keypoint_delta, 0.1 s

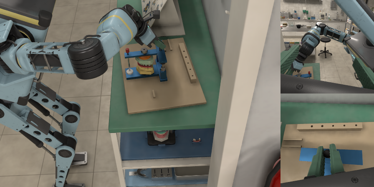R 28 844 1117, 60 77 22, 34 0 -94, 12. L -181 541 1382, -12 7 -99, -97 18 13, 110. Camera 990, -4 70 71, 100 6 0

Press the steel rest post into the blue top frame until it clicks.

R500509500504501489496501511 L500500500
